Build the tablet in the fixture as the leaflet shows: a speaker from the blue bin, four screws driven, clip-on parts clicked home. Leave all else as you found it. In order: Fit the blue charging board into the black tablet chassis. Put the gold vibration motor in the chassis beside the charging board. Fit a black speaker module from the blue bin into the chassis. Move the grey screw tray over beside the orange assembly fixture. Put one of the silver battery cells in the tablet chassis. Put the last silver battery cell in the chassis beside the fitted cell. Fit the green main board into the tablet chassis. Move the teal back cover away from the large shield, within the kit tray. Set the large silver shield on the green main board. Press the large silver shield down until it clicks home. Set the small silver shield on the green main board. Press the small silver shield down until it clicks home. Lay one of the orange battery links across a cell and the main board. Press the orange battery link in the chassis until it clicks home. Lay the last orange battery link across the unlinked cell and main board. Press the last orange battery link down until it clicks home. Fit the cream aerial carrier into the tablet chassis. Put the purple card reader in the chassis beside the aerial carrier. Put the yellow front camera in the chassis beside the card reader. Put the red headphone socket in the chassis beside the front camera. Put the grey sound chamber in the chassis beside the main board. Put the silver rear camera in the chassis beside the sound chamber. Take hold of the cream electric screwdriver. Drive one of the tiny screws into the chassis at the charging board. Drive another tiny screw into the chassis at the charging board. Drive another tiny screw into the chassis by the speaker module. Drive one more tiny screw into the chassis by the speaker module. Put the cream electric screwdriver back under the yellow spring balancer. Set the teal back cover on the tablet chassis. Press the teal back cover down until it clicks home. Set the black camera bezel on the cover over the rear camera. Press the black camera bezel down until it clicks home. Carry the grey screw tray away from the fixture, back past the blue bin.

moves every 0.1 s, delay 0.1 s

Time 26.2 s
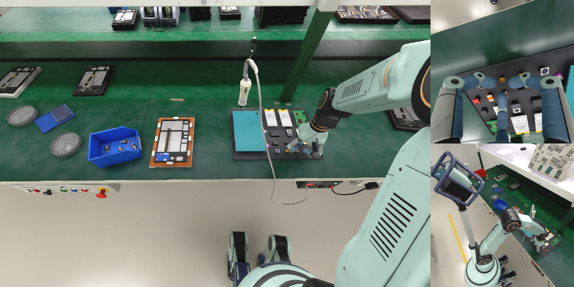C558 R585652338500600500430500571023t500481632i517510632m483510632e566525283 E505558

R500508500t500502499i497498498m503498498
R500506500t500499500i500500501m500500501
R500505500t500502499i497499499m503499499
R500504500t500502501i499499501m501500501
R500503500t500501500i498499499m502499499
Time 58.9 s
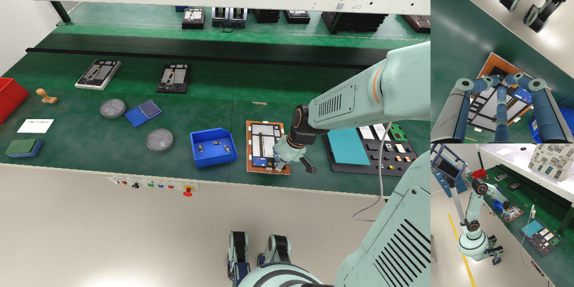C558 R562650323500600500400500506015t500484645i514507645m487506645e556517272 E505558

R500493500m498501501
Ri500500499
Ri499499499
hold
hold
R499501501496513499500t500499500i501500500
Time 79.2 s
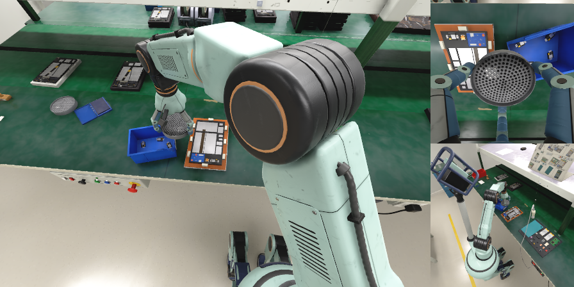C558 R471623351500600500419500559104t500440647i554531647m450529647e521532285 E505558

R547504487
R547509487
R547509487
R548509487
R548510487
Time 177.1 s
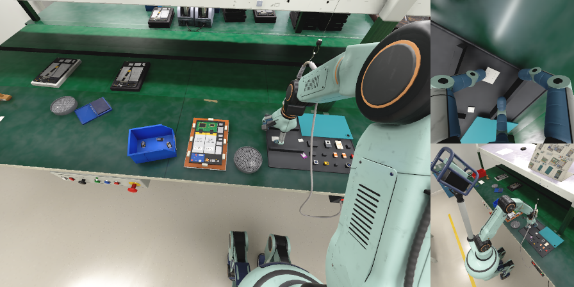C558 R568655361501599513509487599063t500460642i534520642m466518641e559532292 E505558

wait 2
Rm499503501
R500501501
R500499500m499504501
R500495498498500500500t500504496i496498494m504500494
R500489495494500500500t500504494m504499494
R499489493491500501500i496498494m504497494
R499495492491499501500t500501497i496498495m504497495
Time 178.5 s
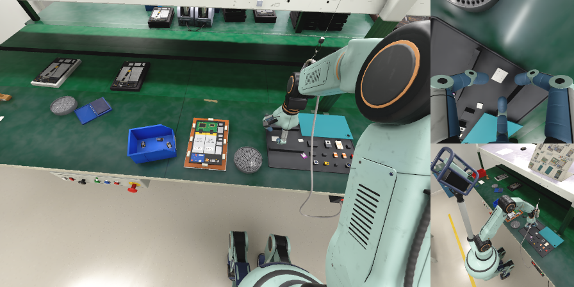C558 R567652357500600500509500600047t500467635i526515633m474515632e559532292 E505558

Rt500498498i505503502
hold
hold
hold
hold
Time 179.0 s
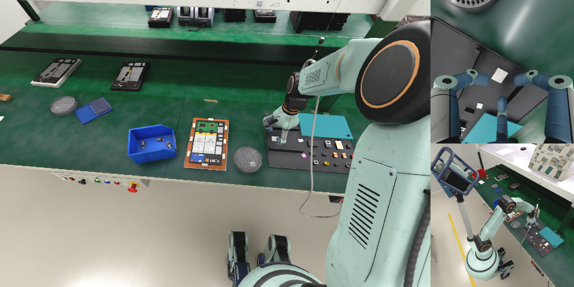C558 R567652357500600500509500600046t500469633i526515632m473515632e559532292 E505558

R500506499500501500500t500503500i496498501m504498501
R500512499m504498500
R500513499500501500500t500503500i496497500m504498500
R500511500t500503499i498499499m502499499
R500509500t500505498i496498497m504498498
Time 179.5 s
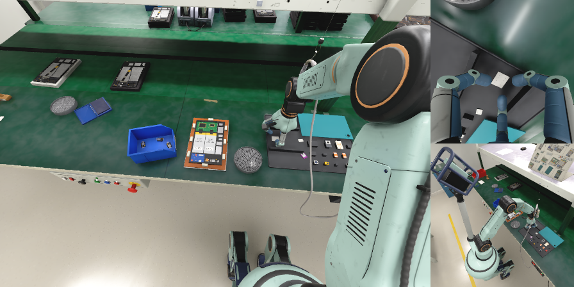C558 R567656356500600500510500599038t500472633i523513633m477513633e559534293 E505558

R500507500t500501499i498499499m501499499
R500505500t500502500i496498499m504498499
R500504500t500498501i502501501m499501501
Rt500499501i502501501m499501501
Rt500499501
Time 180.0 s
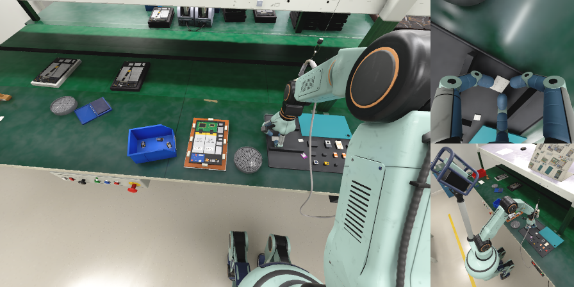C558 R567659357500600500510500599032t500476632i520512631m479512632e559536295 E505558

hold
Rt500505501i497498501m504498501
hold
Rt500505500i496498500m504497500
Rt500499500i498499500m500499500
Rt500500499i497498498m503498498
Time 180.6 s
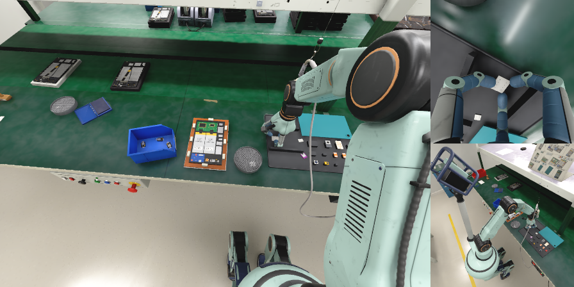C558 R567659357500600500510500599028t500479633i519512633m481512633e559536295 E505558

Rt500502498i495497497m505497497
hold
Ri496498498
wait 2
R500500500
hold
R500499500
R500498500
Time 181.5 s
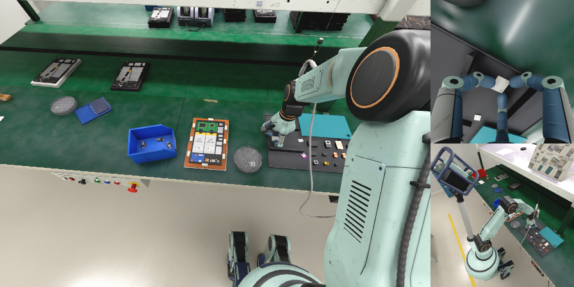C558 R567659357500600500510500599028t500479632i519511632m481511632e559536295 E505558

R500496500
R500495500
R500493500
R500492500
R500490500
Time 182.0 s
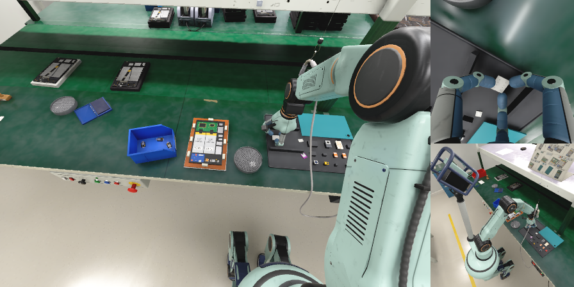C558 R567656356500600500510500599027t500479632i519511632m481511632e559534294 E505558

R500490500
R500493500
hold
hold
hold
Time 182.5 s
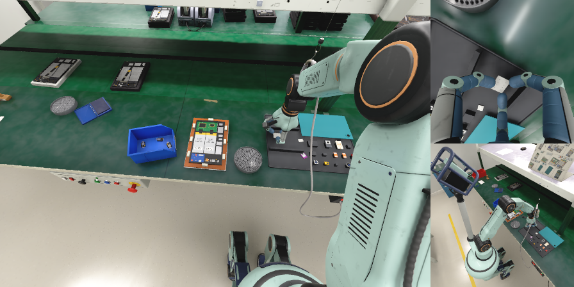C558 R567653356500600500510500599027t500479632i519511632m481511632e559532292 E505558

hold
R508492504
R519484509
R535487515
R549495522
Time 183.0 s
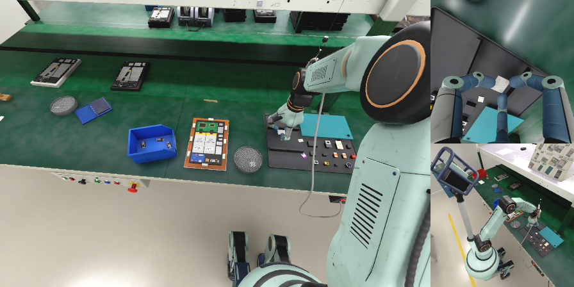C558 R573649359500600501510499599027t500479632i519511632m481511632e560532292 E505558

R556499525
R554499522
R548490510
R537479494
R520467475
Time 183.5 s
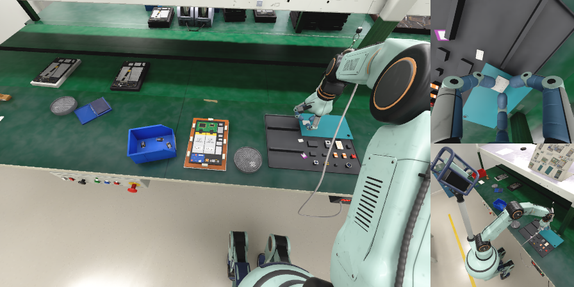C558 R600645367499600500510500599027t500479632i519511632m481511632e572541297 E505558

R504461461
R497457455i496497498m504497498
R496458454
R496459455
R496458455
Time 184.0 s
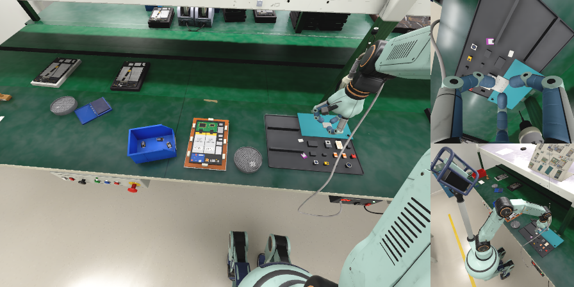C558 R602624346500600501510499599027t500478632i519510632m481511632e569523278 E505558

R495458454
R494458454
R485460459
R474462464
R458473480
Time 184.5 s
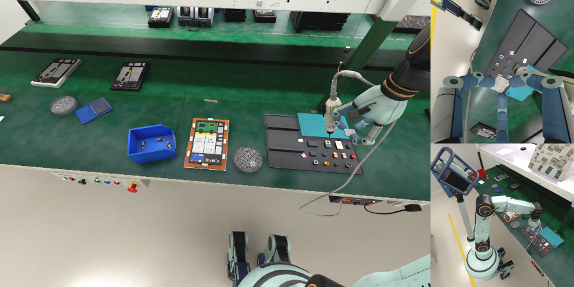C558 R596602323500600501510499599027t500478632i519510632m481511632e558509253 E505558

R445484495
R439493506
R438497510
R438499512
R438500513
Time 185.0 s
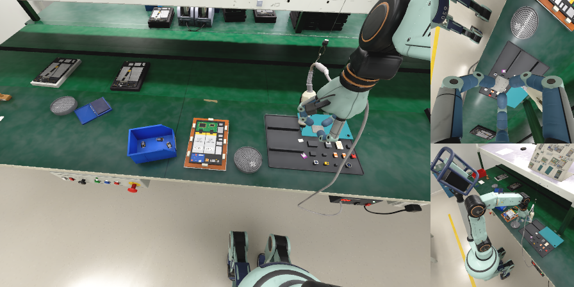C558 R567596323501600500510500599027t500478632i519510632m481511632e553506241 E505558

R439504515
R441509518
R443517523
R449523527
R454530530
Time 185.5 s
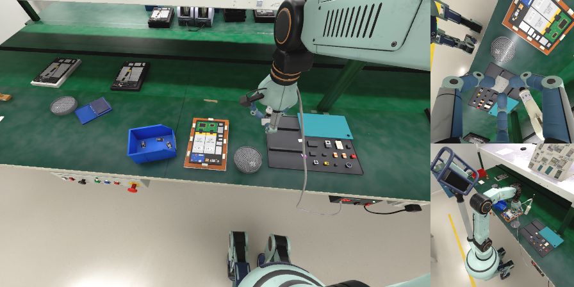C558 R536601334501600500510500599027t500478632i519510632m481511632e552508251 E505558

R458535531m503496498
R460537532
R461538533
R461539533
R461538533
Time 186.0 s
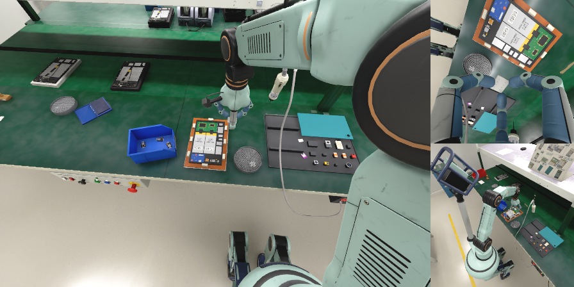C558 R515620351501600499510500599027t500478633i519510632m481510632e542519275 E505558

R462538532
R461539533
R462539532501499501500
R464539530
R473537522
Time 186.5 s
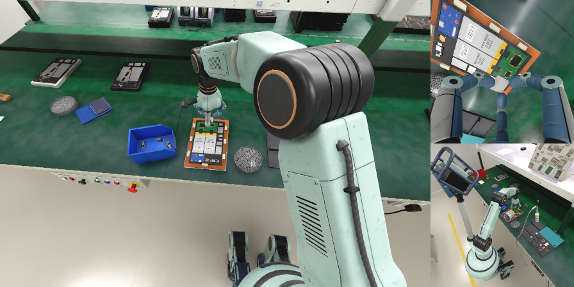C558 R496640369500600499510501600027t500478633i519510632m481510632e529540295 E505558

R483533512
R492524505t500504498i498497498m504497498
R497515502
R499507501
R500503500
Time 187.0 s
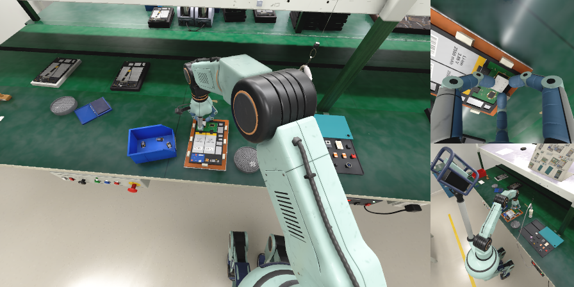C558 R490653374500600500510500600027t500478633i519510632m481510632e523553303 E505558

hold
hold
hold
hold
hold
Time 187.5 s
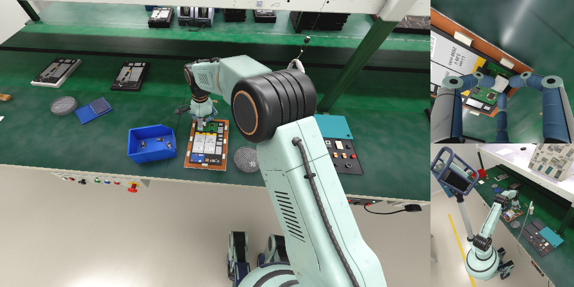C558 R490653374500600500510500600027t500478633i519510632m481510632e523554303 E505558

hold
hold
hold
hold
hold
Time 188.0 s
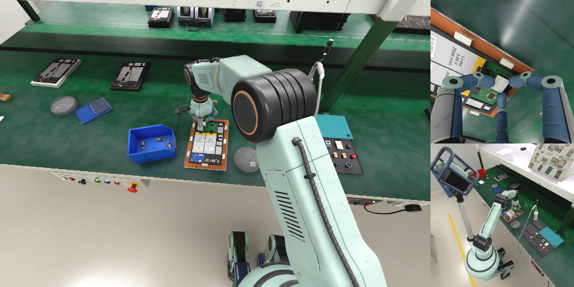C558 R490653374500600500510500600027t500478633i519510632m481510632e523554303 E505558

hold
hold
hold
hold
R500501500
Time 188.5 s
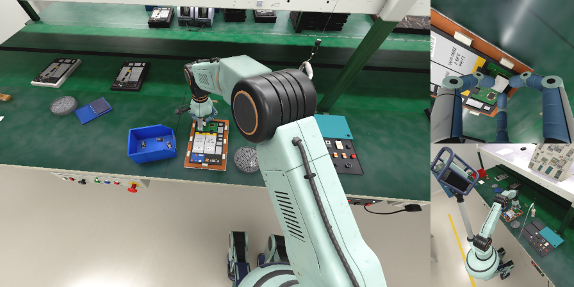C558 R490653374500600500510500600027t500478633i519510632m481510632e523554303 E505558

R500502501
R500502501
R500502500
hold
R500502500
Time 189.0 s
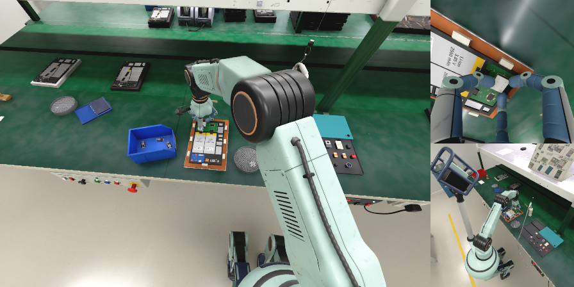C558 R490654374500600500510500600027t500478633i519510632m481510632e523554303 E505558

hold
R500501500
R500501500
R500502500
hold
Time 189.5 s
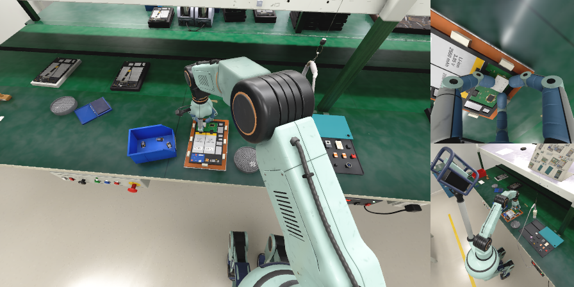C558 R490655375500600500510500600027t500478633i519510632m481510632e523554303 E505558

Rt500503498i498498499m502498498
Rt500501500i499499500m501499500
Rt500499500i501501500m499501500
Rt500496500i503502500m497502500
Rt500495500i504502500m496502500
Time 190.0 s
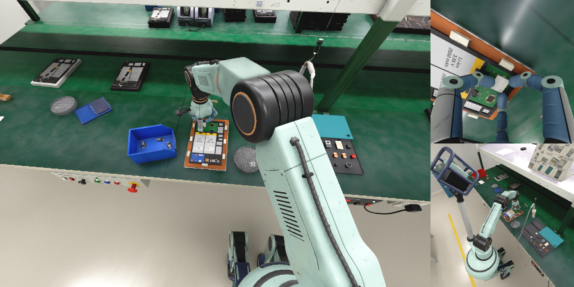C558 R490655375500600500510500600028t500477633i519510632m481510632e523555303 E505558

Ri503502500m496502500
hold
Ri501501500
hold
hold
